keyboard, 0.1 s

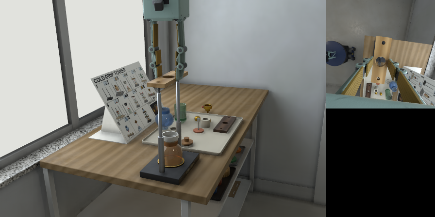R 11 208 1019, 0 100 0, -91 0 42, 57. Camera 546, -1 31 95, 100 3 0

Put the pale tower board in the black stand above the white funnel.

> f6 x10
